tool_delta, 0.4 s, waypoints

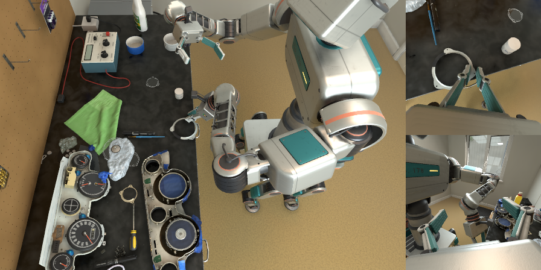R 44 765 770, 47 7 -88, -84 -30 -46, 144. L -10 1045 708, -51 83 22, 39 0 92, 18. Camera 1838, 4 86 51, 100 -4 0

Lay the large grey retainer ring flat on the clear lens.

R500500500 L526449431509500487492
